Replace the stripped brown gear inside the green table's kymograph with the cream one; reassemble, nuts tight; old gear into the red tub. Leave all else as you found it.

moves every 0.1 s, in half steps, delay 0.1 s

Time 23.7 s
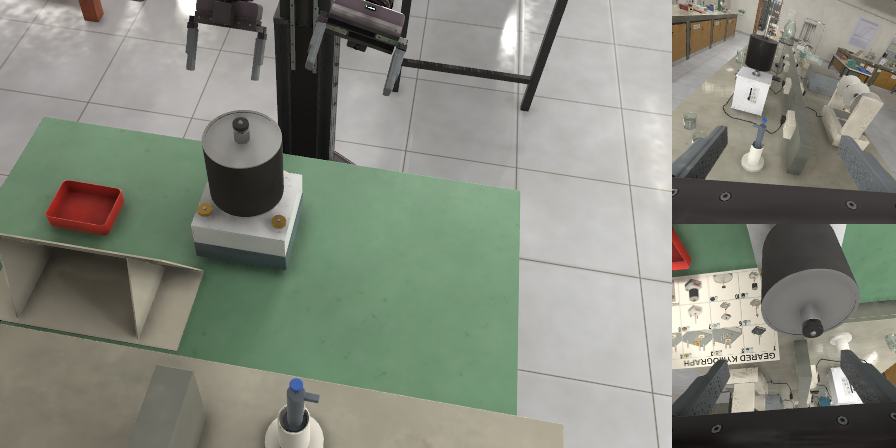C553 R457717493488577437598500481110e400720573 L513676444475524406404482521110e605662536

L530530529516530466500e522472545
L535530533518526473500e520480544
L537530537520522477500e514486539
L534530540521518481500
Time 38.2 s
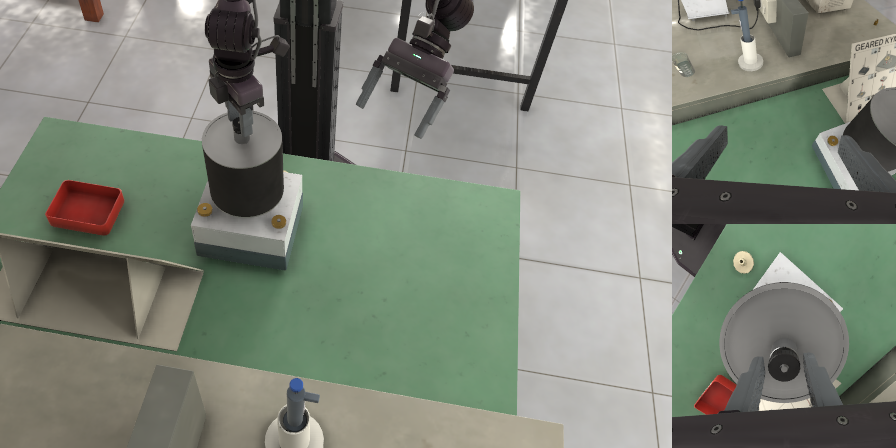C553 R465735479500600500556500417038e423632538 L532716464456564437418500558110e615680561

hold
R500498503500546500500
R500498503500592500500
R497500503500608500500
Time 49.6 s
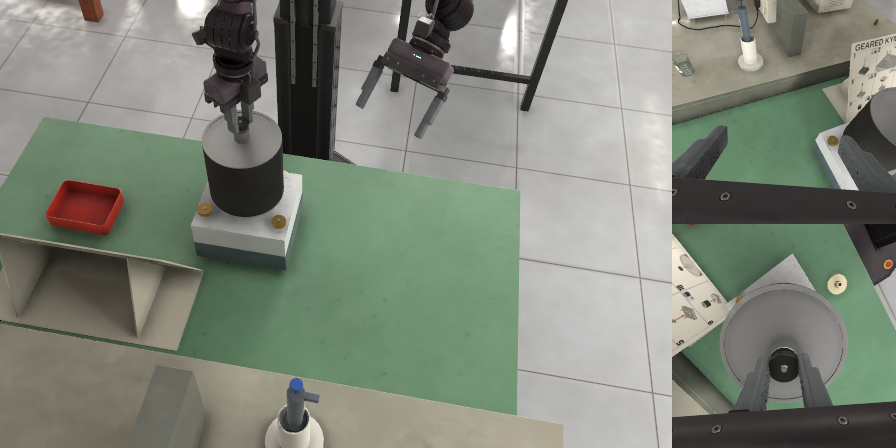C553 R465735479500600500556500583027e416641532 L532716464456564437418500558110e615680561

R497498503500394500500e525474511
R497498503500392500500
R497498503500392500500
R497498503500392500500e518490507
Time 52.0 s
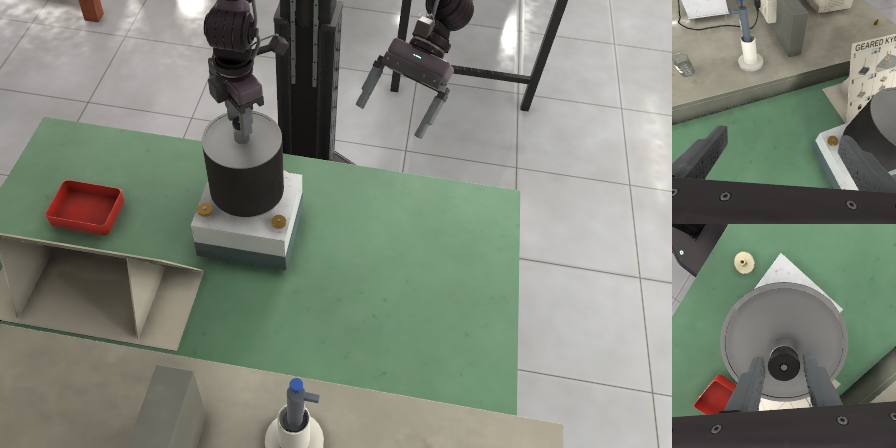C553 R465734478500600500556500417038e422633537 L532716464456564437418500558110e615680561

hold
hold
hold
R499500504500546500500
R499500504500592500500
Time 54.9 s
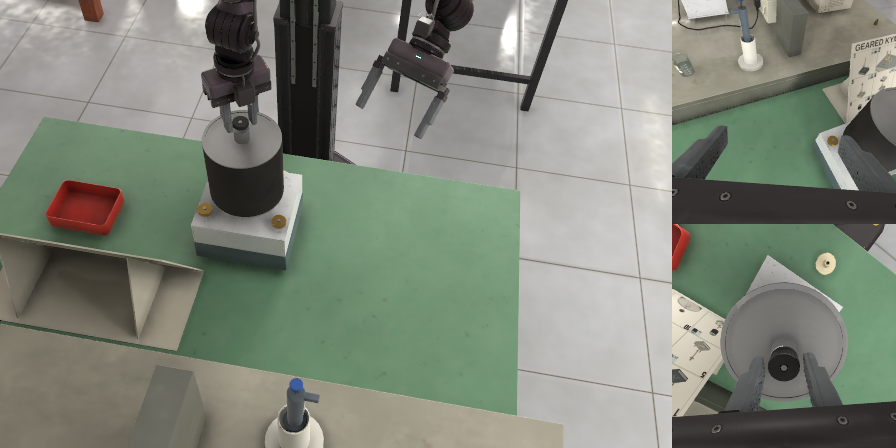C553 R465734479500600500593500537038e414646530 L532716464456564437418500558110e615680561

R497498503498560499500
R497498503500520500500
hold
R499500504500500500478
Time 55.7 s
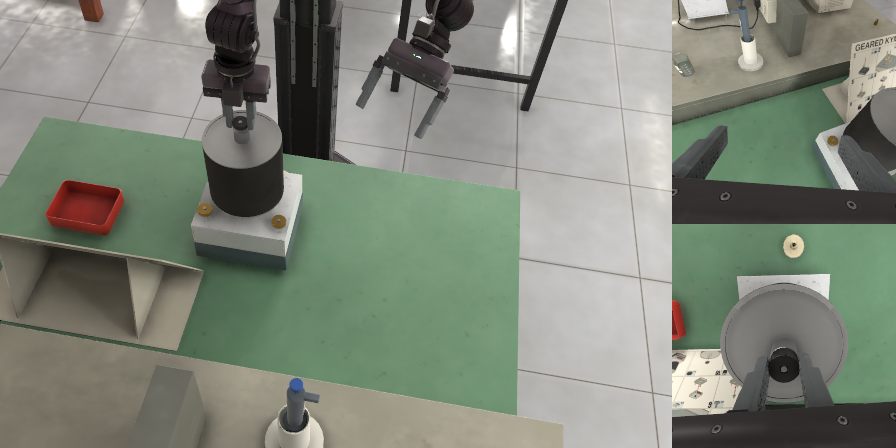C553 R465734479500600500599500489028e413647530 L532716464456564437418500558110e615680561

hold
R500498503500492500500
R500498503500452500500
R500498503500412500500e515480507
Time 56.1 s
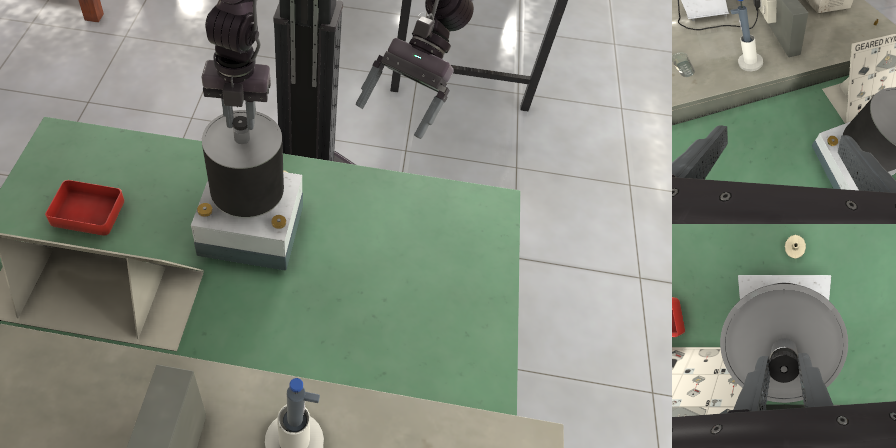C553 R465734479500600500600500497027e413646530 L532716464456564437418500558110e615680561

R500498503500396500500
R500498503500392500500
R500498503500392500500e519474511
R500498503500392500500
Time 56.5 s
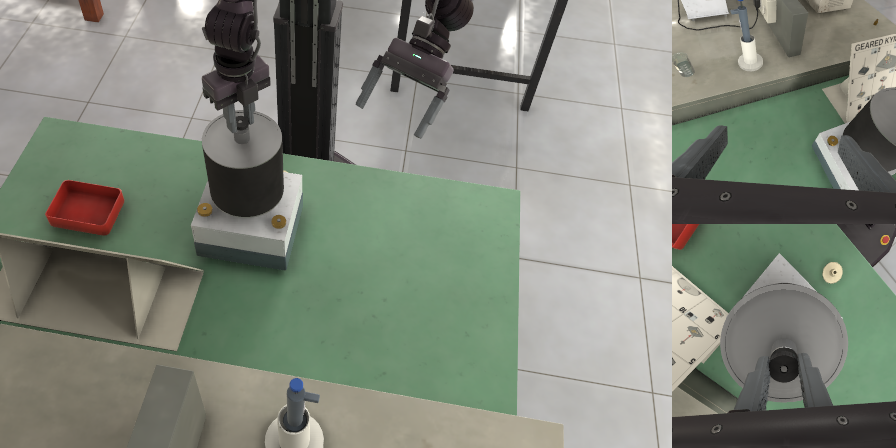C553 R465734479500600500572500569027e415642532 L532716464456564437418500558110e615680561

R500498503500392500500e522476514
R500498503500394500500
R500498503500392500500
R500498503500392500500
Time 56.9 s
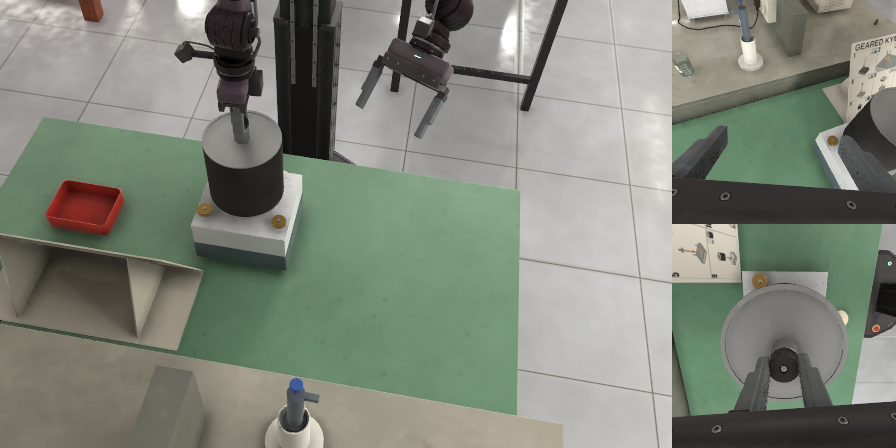C553 R465734479500600499498501600027e419636535 L532716464456564437418500558110e615680561

R500498503500394500500e517490504
R499498504500392500500e508498499
R499498504500392500500e505502497
R499498504500392500500e505504497
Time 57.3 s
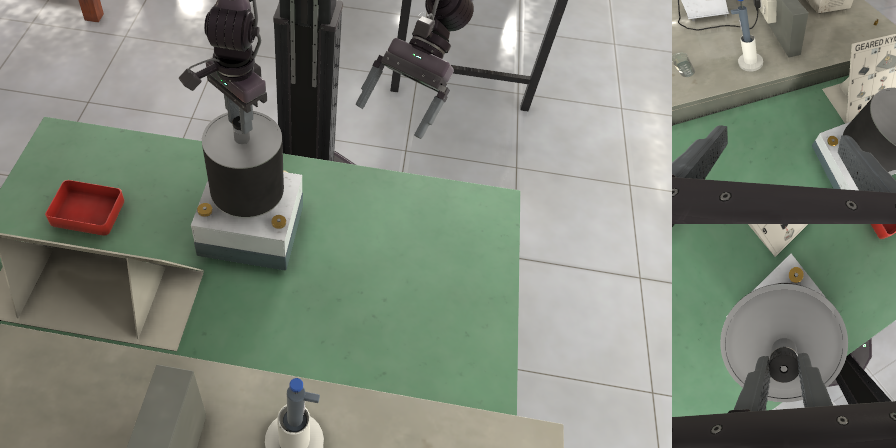C553 R465734479500600500424500565027e422633537 L532716464456564437418500558110e615680561

R499498504500392500500e504506495
R499498504500394500500e507504495
R499498504500394500500e508502497
R499498504499392502500e505504497
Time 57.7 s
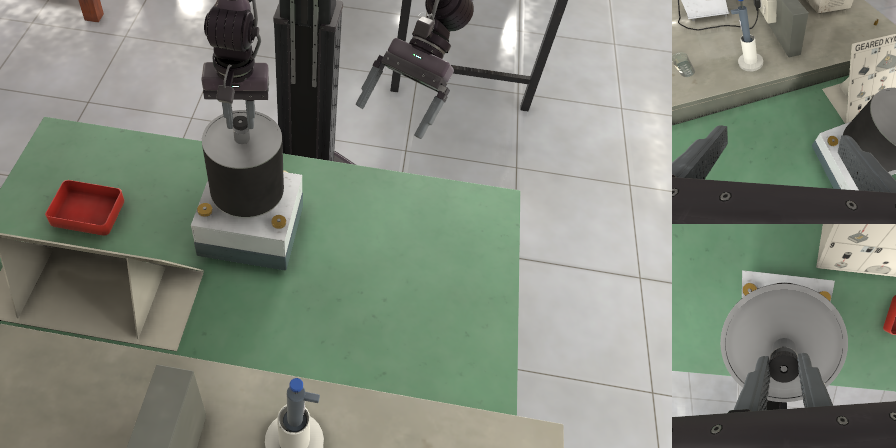C553 R465734479500600500401500488027e422633537 L532716464456564437418500558110e615680561

R499498504499392502500e504504495
R499498504500394500500e507502498
R499498504500394500500e508500499
R499498504500392500500e505502497
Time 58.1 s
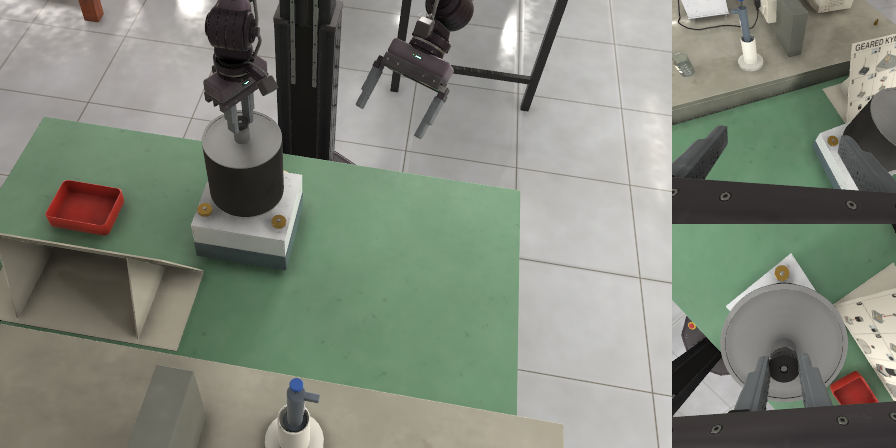C553 R465734479500600500442500419027e422633537 L532716464456564437418500558110e615680561

R499498504500392500500e503502497
R499498504500392500500e501506496
R499498504500392500500e503504497
R499498504500400500511e504502498
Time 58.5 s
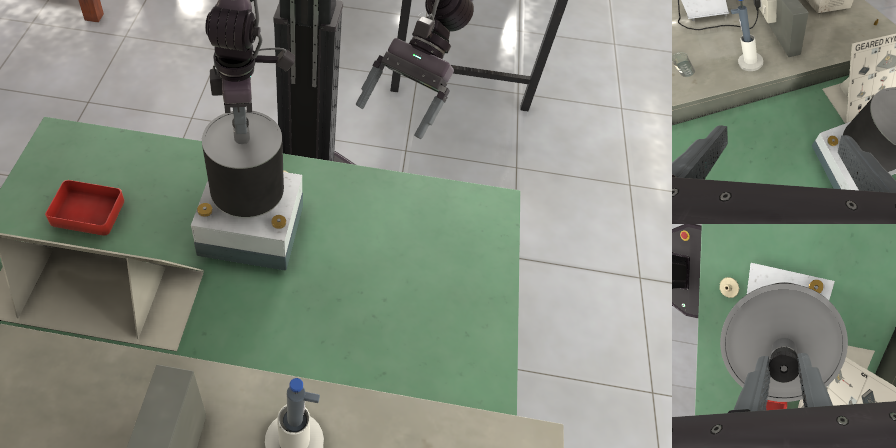C553 R465734479500600500522500402027e422632537 L532716464456564437418500558110e615680561

R499498504500440500500
R499498504500480500500
R497498503
hold
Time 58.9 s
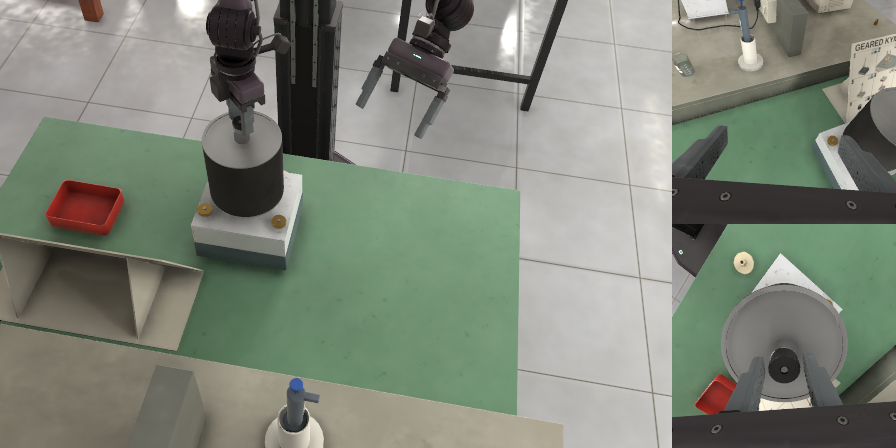C553 R466734479500600500556500417038e423632537 L532716464456564437418500558110e615680561

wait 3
R499498502
hold
hold
R497500503500546500500
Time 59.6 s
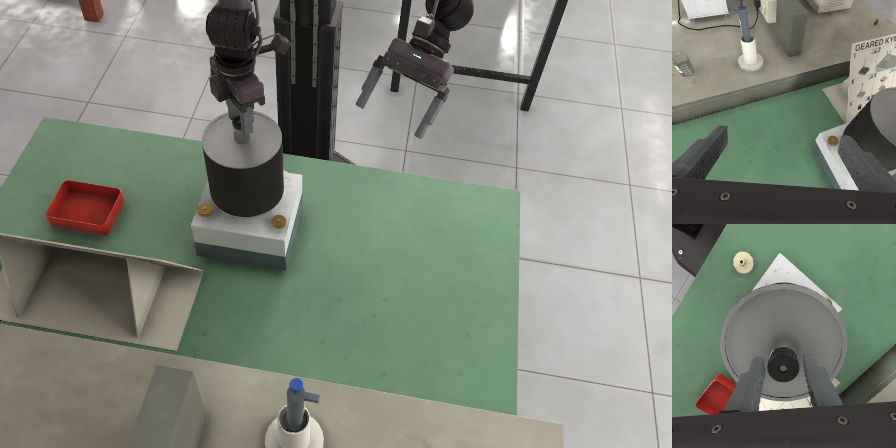C553 R466734479500600500556500417038e423632537 L532716464456564437418500558110e615680561

R497500503500590500500
R496498502500604500500
R497498500500604500500
R497500503500604500500
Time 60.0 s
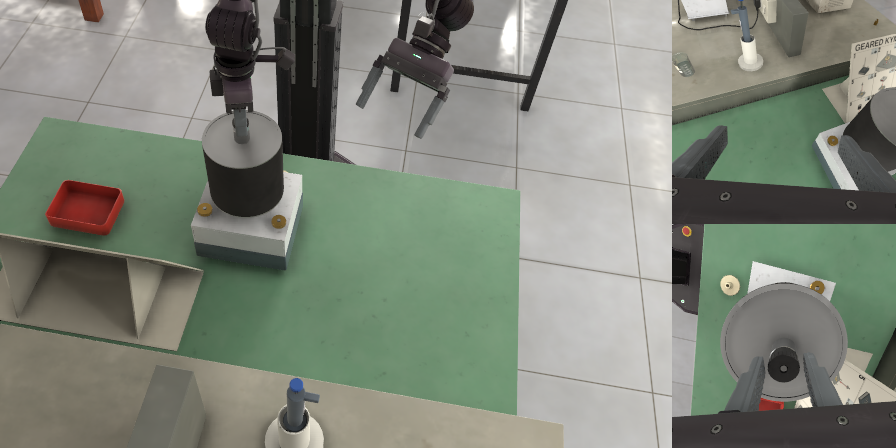C553 R465734478500600500505500400038e420636535 L532716464456564437418500558110e615680561

R499500504500606500500
R499498504500606500500
R497498503500604500500
R497500503500604500500
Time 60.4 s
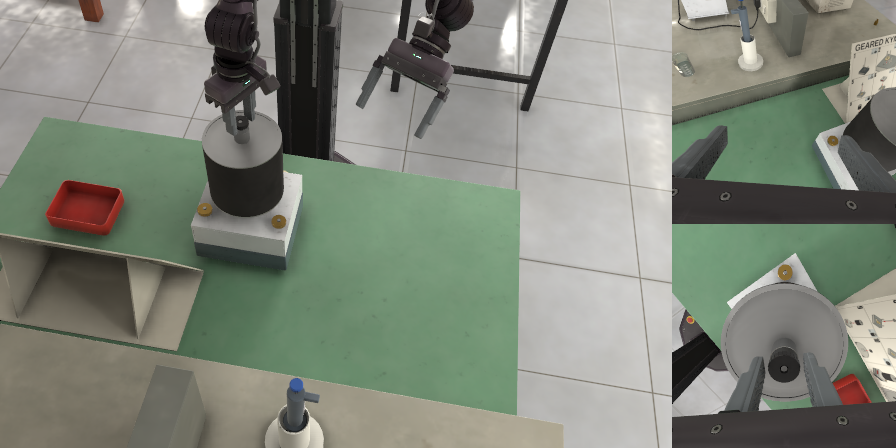C553 R465734479500600501430501428038e415642532 L532716464456564437418500558110e615680561

R497500503500604500500e500510494
R497498503500604500500e506498500
R500498503499604502500e507500498
R500500503500606500500e505502497
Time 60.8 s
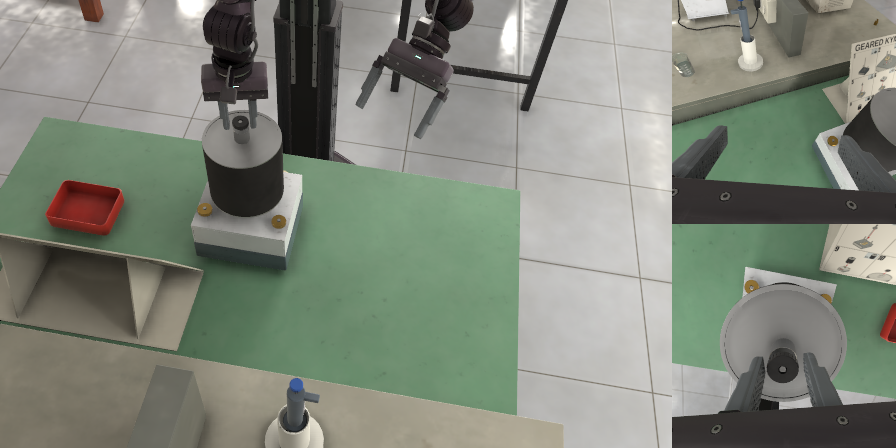C553 R465734478501600501400501501038e413645531 L532716464456564437418500558110e615680561

R499500504500606500500e503504497
R496500505500604500500e504502498
R497500503500604500500
R497498503500604500500e505504497
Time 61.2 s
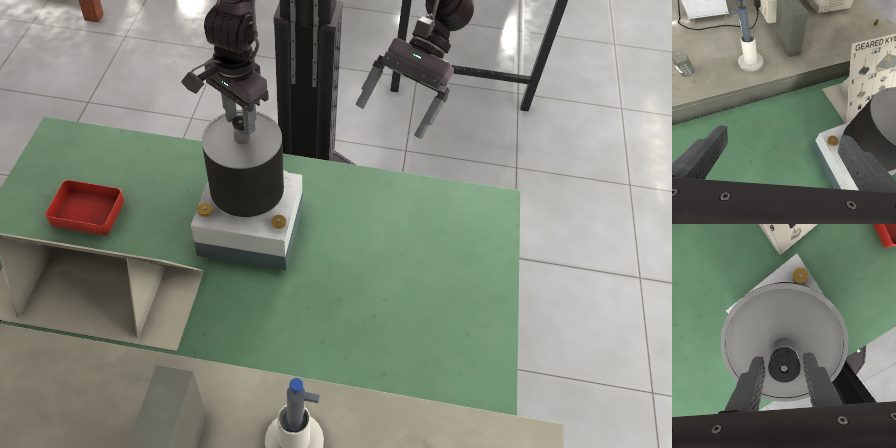C553 R465734479501600500432500573038e413645531 L532716464456564437418500558110e615680561

R497498503502606501500e508498499
R497498503500606500500e507500498
R499500504500604500500e504500498
R497498503500604500500e505504497
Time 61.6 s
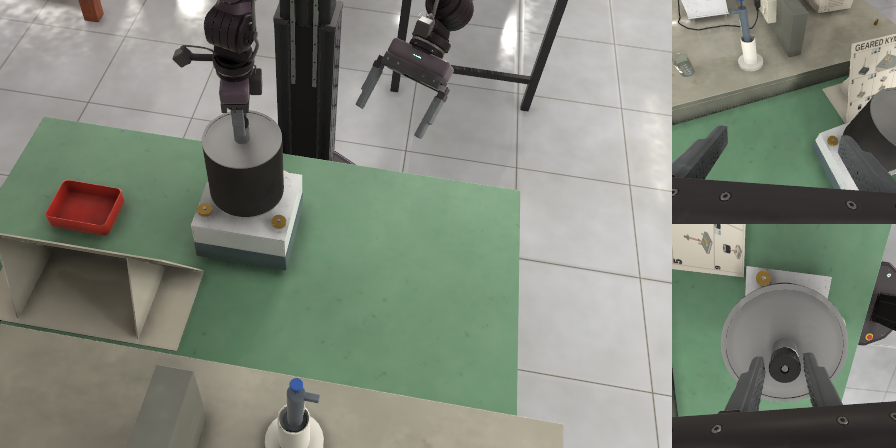C553 R465734479500600500517500599038e413645530 L532716464456564437418500558110e615680561

R497498503500606500500e507502498
R497500503501606498500e505502497
R497498503501596498500e507500498
R497500503500558500500
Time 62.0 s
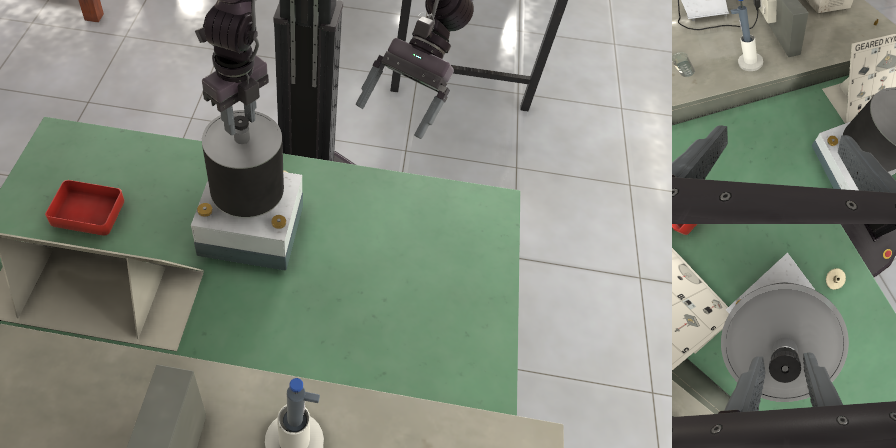C553 R465734478500600500578500563038e413645530 L532716464456564437418500558110e615680561

R499500504500520500500
hold
R497498503500500500478
hold
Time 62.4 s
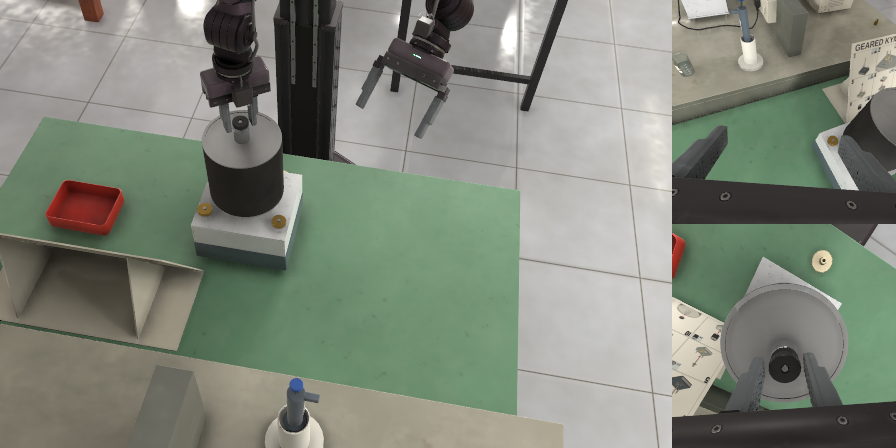C553 R465734478500600500591500540038e413646530 L532716464456564437418500558110e615680561

hold
hold
hold
hold
R496498502500492500500
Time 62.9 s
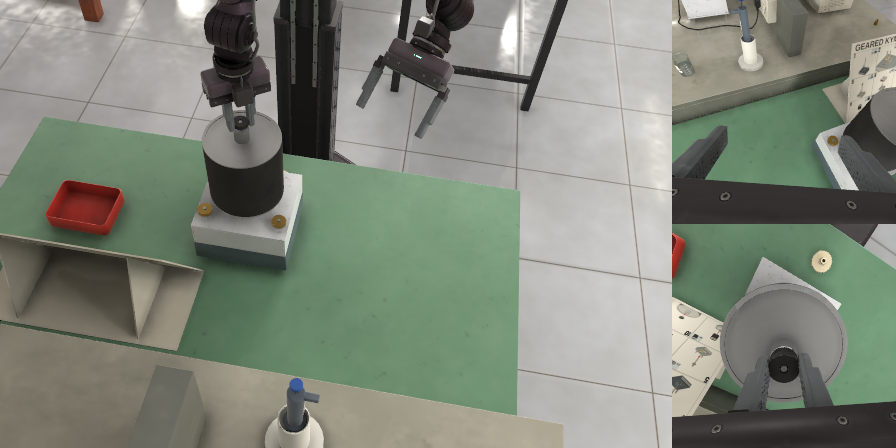C553 R465734479500600500591499541028e413646530 L532716464456564437418500558110e615680561

R496498502500454500500
R497498503497416500500e518478507
R497498503498398499500
R496498502500394500500
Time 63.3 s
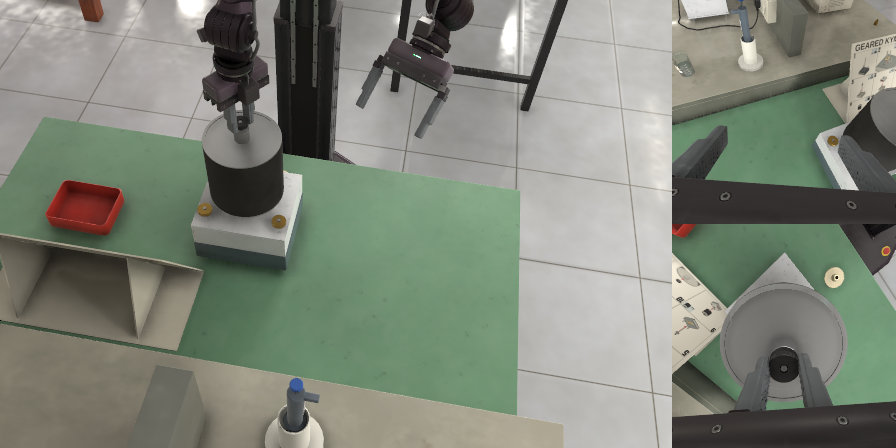C553 R465734479501600500565499576027e414643531 L532716464456564437418500558110e615680561

R496498502497394500500e522474511
R496498502498394499500
R496498502500396500500
R496498502500396500500e528476514
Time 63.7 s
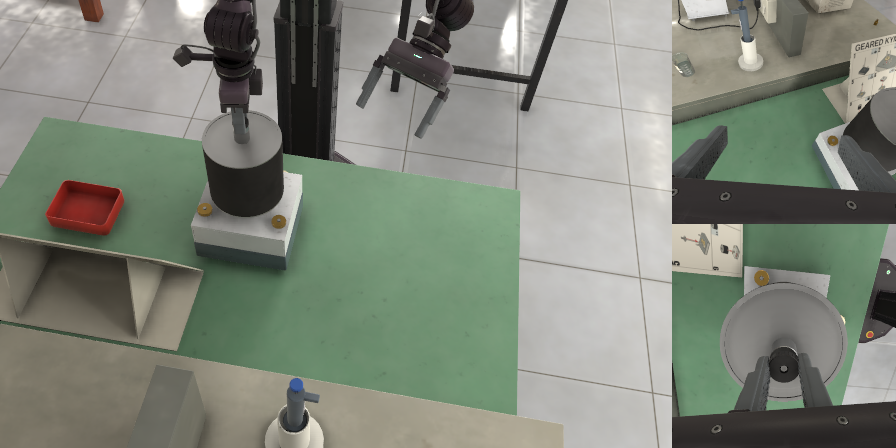C553 R465734479501600500489500599027e418637534 L532716464456564437418500558110e615680561

R496498502498394499500e522482511
R496498502497394500500e512492505
R496498502498394499500e507498498
R496498502498396499500e503502497
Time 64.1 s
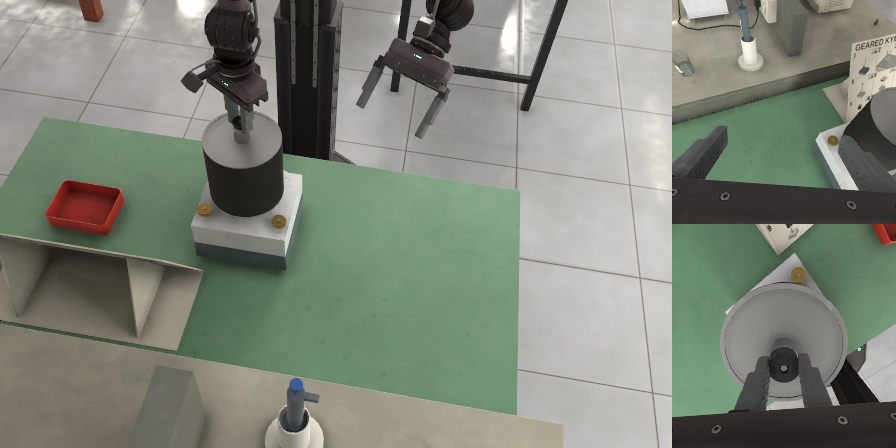C553 R465734479500600501420500560027e421633537 L532716464456564437418500558110e615680561

R496498502498396499500e503504497
R496498502498396499500e504502498
R496498502498396499500e506500500
R496498502498394499500e503502497
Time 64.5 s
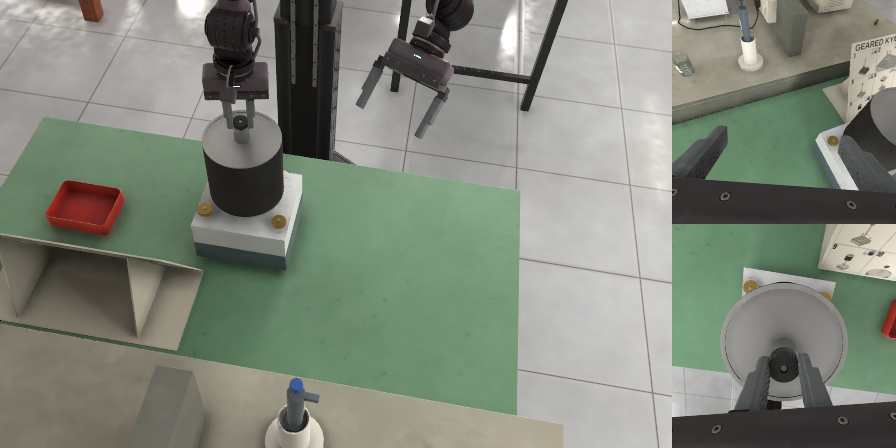C553 R465734479500600501401500484027e422633537 L532716464456564437418500558110e615680561

R496498502498394499500e500504497
R496498502498396499500e501502498
R496498502498396499500e504500498
R496498502500394497500e503502497
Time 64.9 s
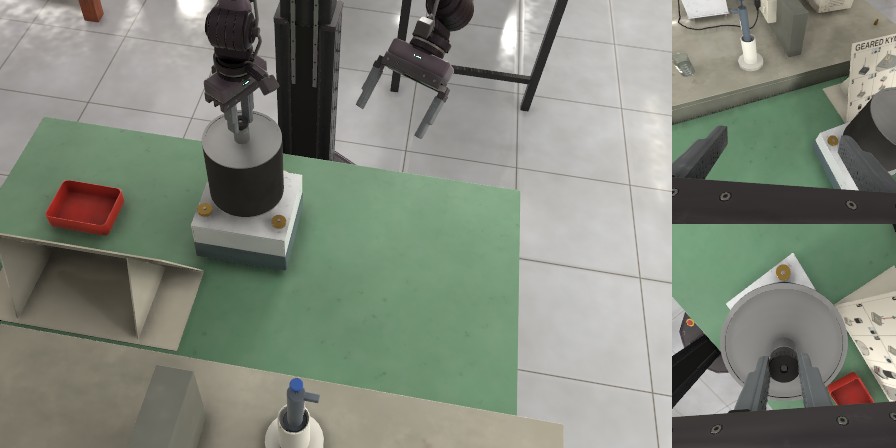C553 R465734479500600500444500417027e422633537 L532716464456564437418500558110e615680561

R497498503500394497500e503504497
R497498503500396500500e507502498
R497498503499396502500e505504497
R497498503500402500500e504506495
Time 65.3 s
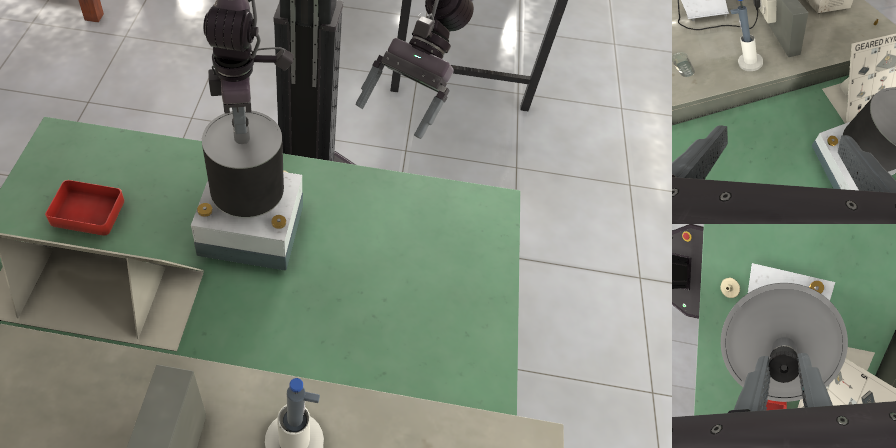C553 R465734479500600500522500402027e422632537 L532716464456564437418500558110e615680561

R497496503500440500500
R497492503500480500500
hold
hold
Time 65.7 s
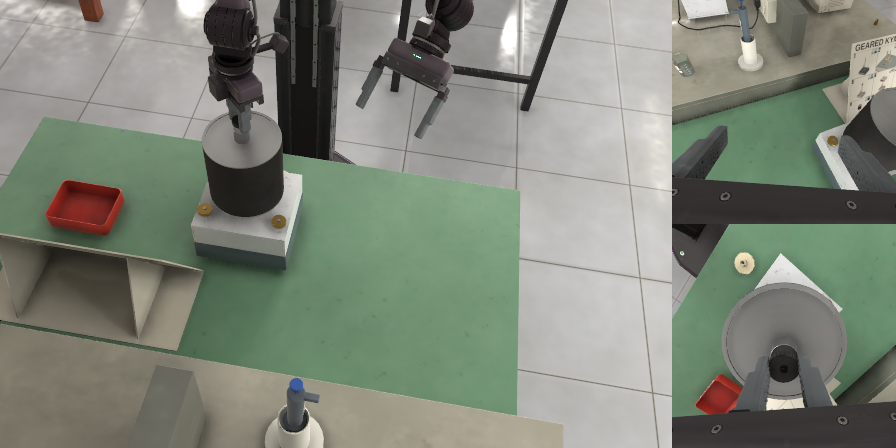C553 R465733479500600500556500417027e422632537 L532716464456564437418500558110e615680561

hold
R497472503
R496444505 L495500503500502500460
R486436517498504499500 L475502507500502500460
R470448532500510500500 L452508509500504500460
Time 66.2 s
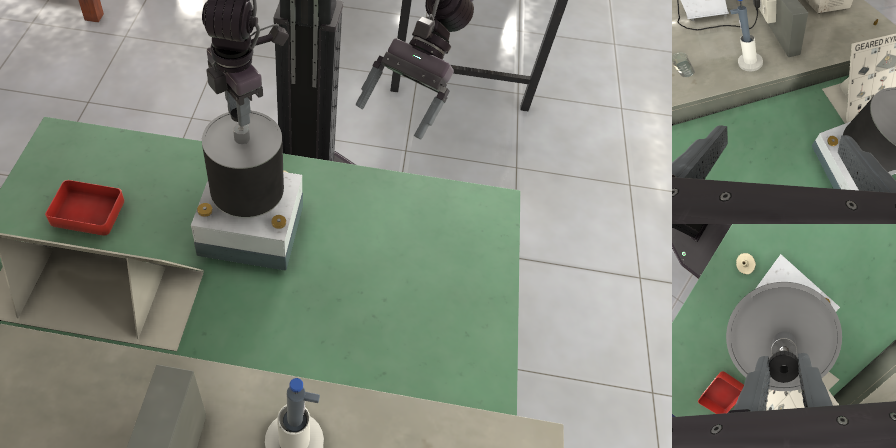C553 R465727478500600500556500417027e422629540 L532716464455564438419500558110e615680561

R451488550500516500500 L428512509501506498460
R436532564500520500500 L411516510501506498460
R434558564501522498500 L403518514500508500471
R439568561501522498500e428534498 L404520519500508500500
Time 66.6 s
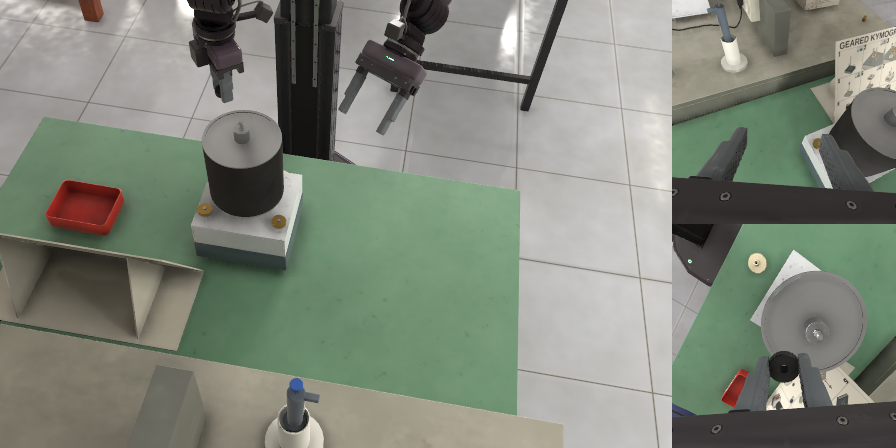C553 R456724489500600499546499411027e410626547 L518719466453565440421500561064e612678549

R450576557502522501500e428550488 L407518528500508500500e464488426
R454580553500522500500e434564485 L410518536499508502500e460488428
R454584553500522500500e432574486 L414516541499508502500
R453584552500522500500e436576492 L414518547500508500500
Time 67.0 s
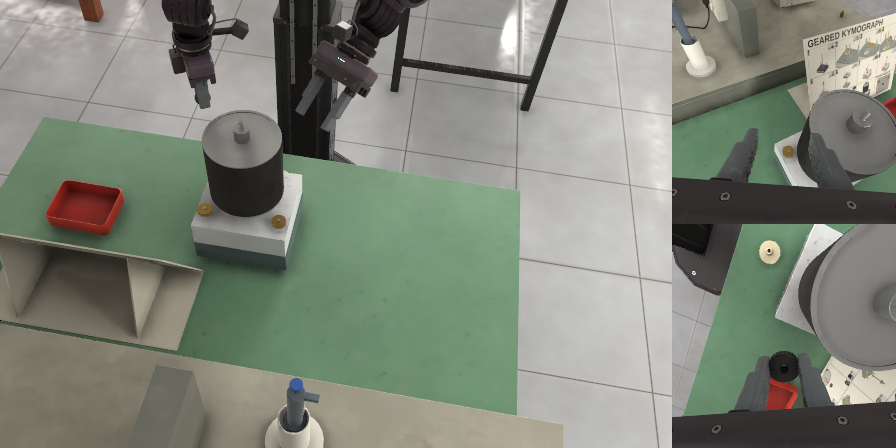C553 R444741501501600500530500405027e393636546 L497724471449564443425500566050e604676533

R452584549500522500500e440580498 L416518551500508500500
R452584549500522500500e442584505 L418518548500508500500
R454584550499522502500e444584512 L427520529500506500500
R454584550499522502500e448588521 L440522508500504500500
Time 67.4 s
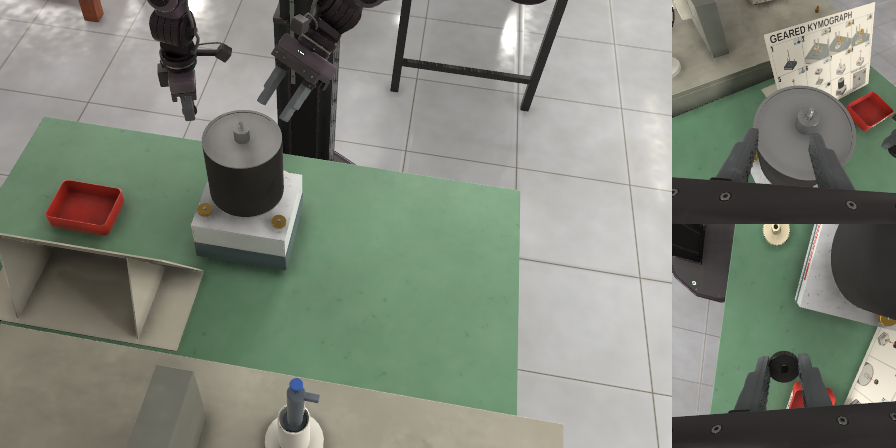C553 R432763513501600500511500401027e376658548 L476729483446564446430500571050e587675515

R457584550500522500500e448594532 L460520497
R455584548500522500500e452592543 L479512490500502500500
R455584548500522500500e461576545 L492504493
R457582550500522500500e469566550 L500500500
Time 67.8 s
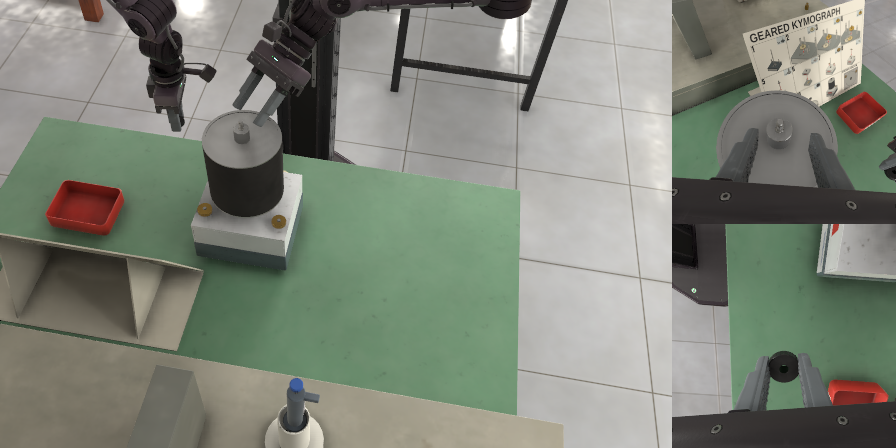C553 R423780523501600500496500400027e367674554 L468733481445565447431500572050e581677510

R457582550499522502500e474556549
R456584547499520502500e477554551
R463584539500518500500
R472582532500514500500
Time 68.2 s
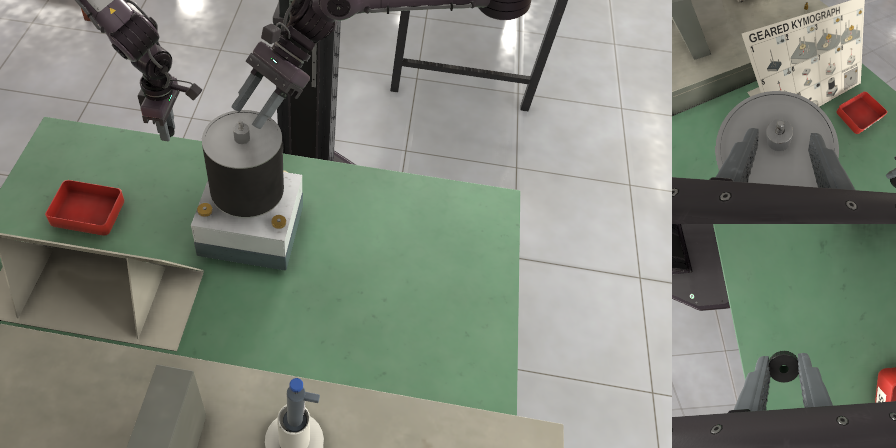C553 R413799534500600500479500402027e361687566 L468733481445565447431500572050e581677510

R486570517498508499500
R496552507
R502534504e507526498
R502520501e507524501
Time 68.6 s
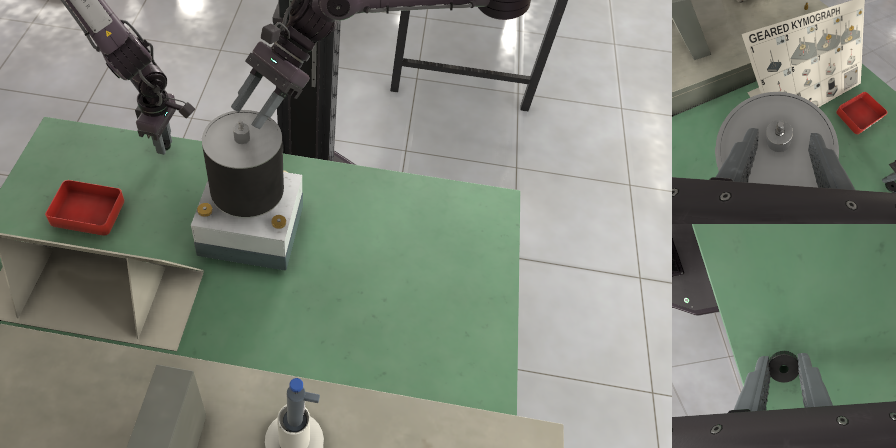C553 R409816538501600500473501404027e362694567 L468733481445565447431500572050e581677510

R502510501e502510501
hold
hold
hold
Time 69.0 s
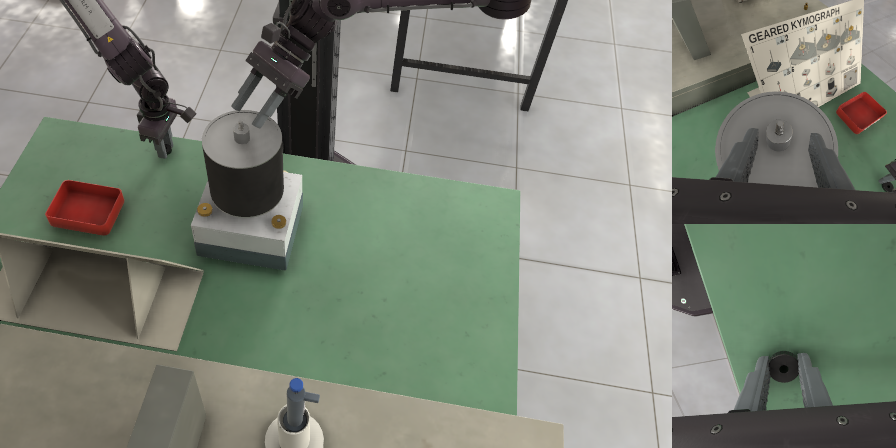C553 R409818538501600500473500404027e362697568 L468733481445565447431500572050e581677510

hold
hold
L503498503
L504498501
hold
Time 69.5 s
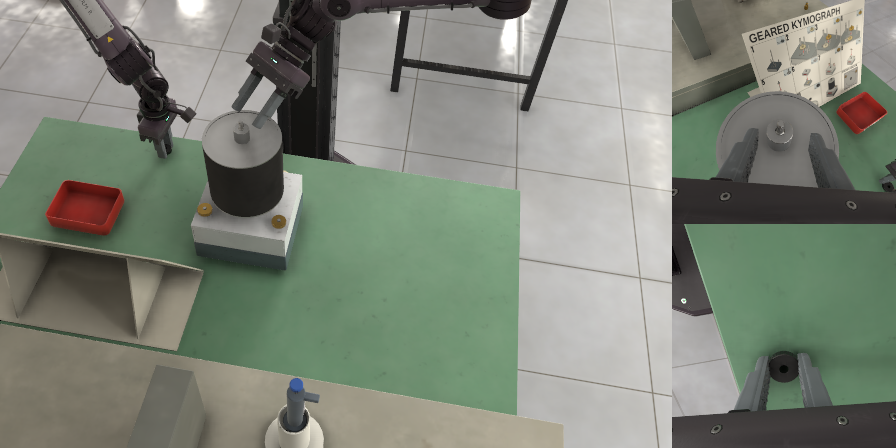C553 R409818538501600500473500404027e362697568 L468733481445565447431500572050e581677510

hold
hold
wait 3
L495510493
L491520486
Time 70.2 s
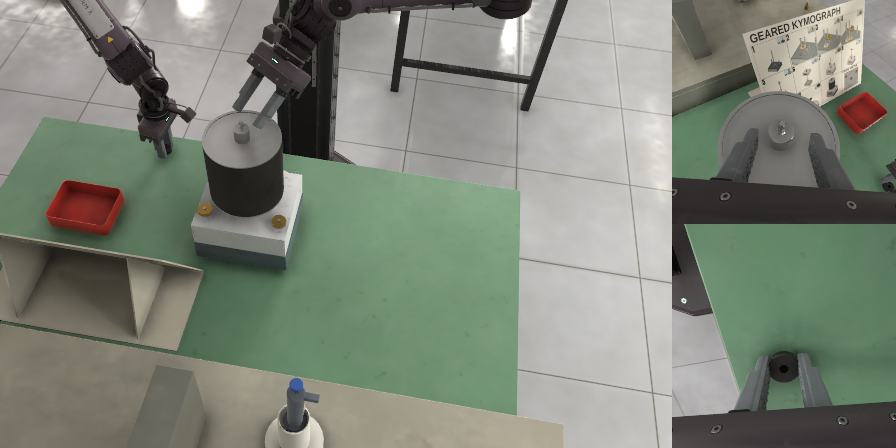C553 R409818538501600500473500404027e362697568 L468733481445565447431500572050e582677511

L489522485
L488522487
L489518491
L494512495
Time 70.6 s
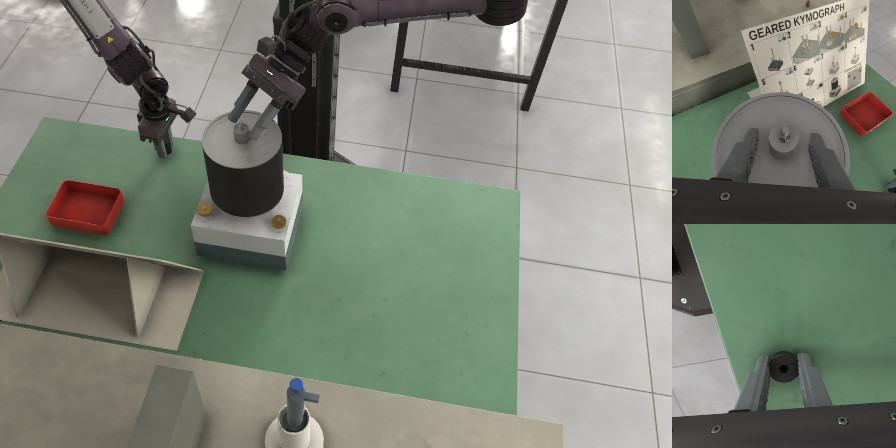C553 R409818538501600500473500404027e362697568 L466738477445565447431500572050e579680509

hold
L502500501
hold
R502502501500500500511 L502498501499498502460
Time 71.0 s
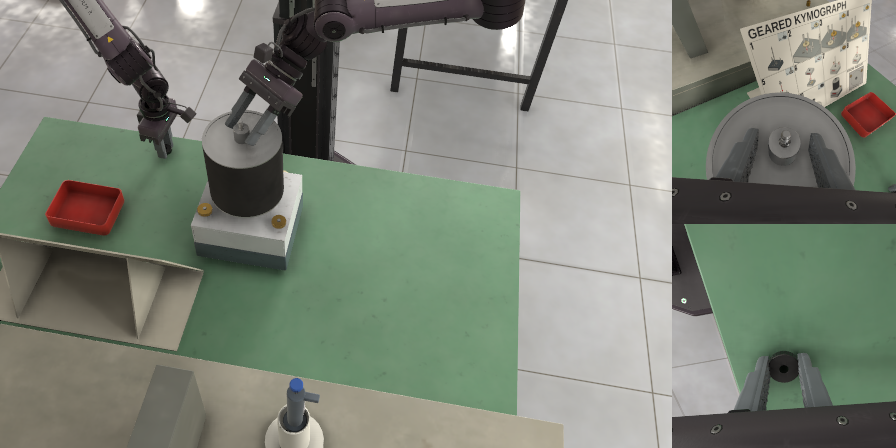C553 R409818538501600500473500404027e362697568 L465740477445565447431500572050e578681509

L502498501499498502460
L500500503500500500460
hold
L502498501500500500460
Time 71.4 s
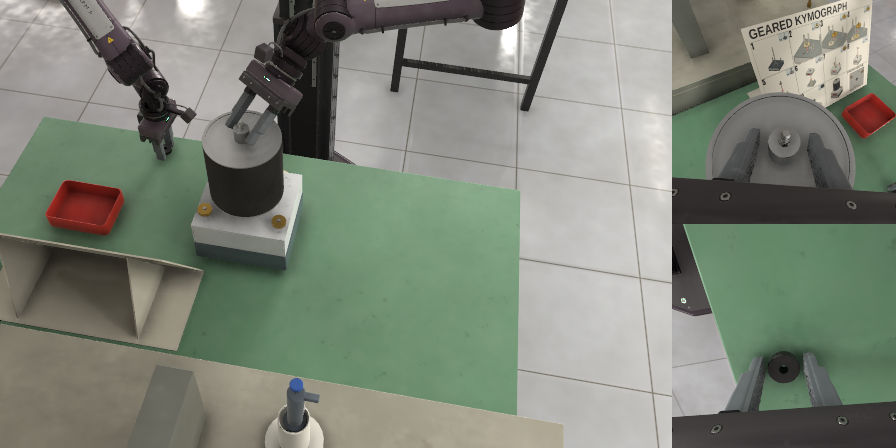C553 R409819538500600500473500404038e363697568 L464740477445564447430500572040e578681509

L502496501500500500467
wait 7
L503496503
R504498501
hold
